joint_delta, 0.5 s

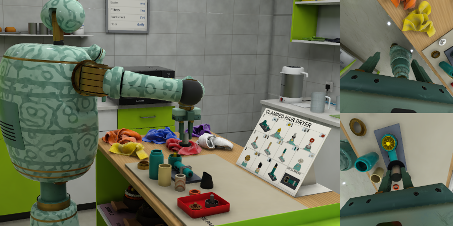R joints 84 42 -89 94 -130 105 -51, 489 -223 184, -1 -1 -100, 94 -34 -1, 26. L joints 106 63 -97 123 133 -111 111, 376 270 287, -1 0 -100, 26 -96 0, 86. Torso joints 426. Base. Camera -750 -1437 647, 67 71 -21, 73 -68 3

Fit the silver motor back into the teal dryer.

R467387495434480472561491 L500500500501500500500500 B500500500
